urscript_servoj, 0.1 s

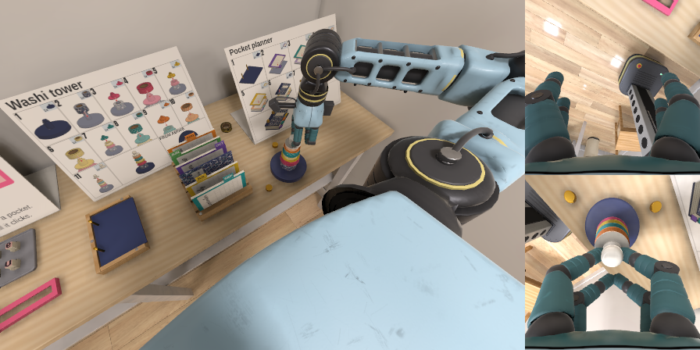R joints 82 100 -82 135 -89 89 -103, 317 -361 141, 0 0 -100, 74 -67 0, 13, tips 19 -15 130, 19 14 130, -19 7 128, -19 -4 128. L joints 112 111 -84 130 -79 115 -49, 267 433 249, -1 0 -100, 34 -94 -1, 112, tips 19 66 131, 19 -66 131, -19 -66 131, -19 66 131. Torso joints 672. Base. Head -40 59. Camera 103 -44 557, 40 -33 -85, -64 -77 0
servoj([1.4342, 1.7514, -1.4392, 2.3570, -1.5576, 1.5485, -1.8010]) # right
rq_move(226) # right
set_thumb([0.019, -0.015, 0.130]) # right
set_index([0.019, 0.014, 0.130]) # right
set_middle([-0.019, 0.007, 0.128]) # right
set_ring([-0.019, -0.004, 0.128]) # right
servoj([1.9475, 1.9387, -1.4668, 2.2635, -1.3763, 2.0120, -0.8623]) # left
rq_move(0) # left
set_thumb([0.019, 0.066, 0.131]) # left
set_index([0.019, -0.066, 0.131]) # left
set_middle([-0.019, -0.066, 0.131]) # left
set_ring([-0.019, 0.066, 0.131]) # left
set_torso([0.672])
set_base([0.000, 0.000, 0.0000])
set_head([-0.6985, 1.0244])

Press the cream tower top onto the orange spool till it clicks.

servoj([1.4215, 1.7467, -1.4517, 2.3546, -1.5728, 1.5308, -1.7994]) # right
rq_move(255) # right
set_thumb([0.019, -0.001, 0.124]) # right
set_index([0.019, -0.009, 0.119]) # right
set_middle([-0.019, -0.008, 0.120]) # right
set_ring([-0.019, 0.012, 0.119]) # right
servoj([1.9472, 1.9363, -1.4669, 2.2627, -1.3761, 2.0120, -0.8607]) # left
set_base([0.000, 0.000, -0.0002])
